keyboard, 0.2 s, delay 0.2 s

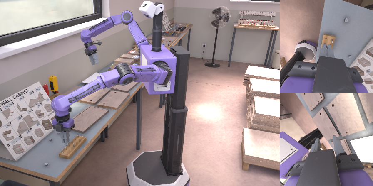R -331 580 1794, 33 89 -32, -64 45 62, 44. L -371 754 1046, 0 100 0, -96 0 29, 5. Base. Camera 1663, 0 42 91, 100 -1 0

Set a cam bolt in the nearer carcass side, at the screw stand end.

R> x1 L> a16 f3 w19 q14 x5
